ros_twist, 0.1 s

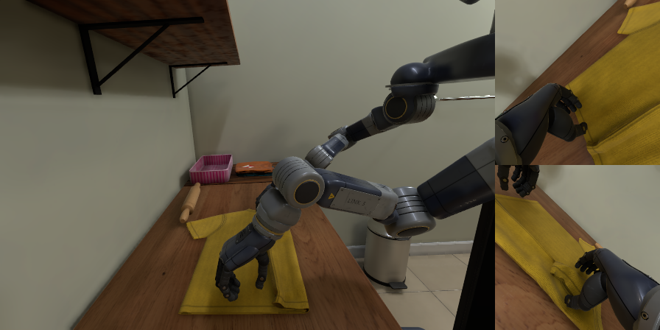R 494 -148 34, 25 7 -97, 93 26 26, 60, tips 15 9 124, 21 84 125, 4 84 125, -12 84 122, -28 87 109. L 561 147 48, -9 0 -100, -100 1 9, 30, tips 15 -24 124, 21 -70 125, 4 -69 125, -12 -70 121, -28 -71 109. Base. Camera 521 521 394, 7 -96 -27, -100 -6 -5

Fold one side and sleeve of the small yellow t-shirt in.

right_twist: {linear: {x: 0.037, y: 0.008, z: 0.001}, angular: {x: 0.00, y: 0.00, z: 0.00}}
right_gripper: {position: 0.060}
right_thumb: {thumb_x: 0.000, thumb_y: 0.000, thumb_z: 0.000}
right_index: {index_x: 0.000, index_y: 0.000, index_z: 0.000}
right_middle: {middle_x: 0.000, middle_y: 0.000, middle_z: 0.000}
right_ring: {ring_x: 0.000, ring_y: 0.000, ring_z: 0.000}
right_little: {little_x: 0.000, little_y: 0.000, little_z: 0.000}
left_twist: {linear: {x: 0.001, y: 0.000, z: 0.004}, angular: {x: 0.00, y: 0.00, z: 0.00}}
left_gripper: {position: 0.031}
left_thumb: {thumb_x: 0.000, thumb_y: 0.000, thumb_z: 0.000}
left_index: {index_x: 0.000, index_y: 0.000, index_z: 0.000}
left_middle: {middle_x: 0.000, middle_y: 0.000, middle_z: 0.000}
left_ring: {ring_x: 0.000, ring_y: 0.000, ring_z: 0.000}
left_little: {little_x: 0.000, little_y: 0.000, little_z: 0.000}
cmd_vel: {linear: {x: 0.000, y: 0.000}, angular: {z: 0.00}}
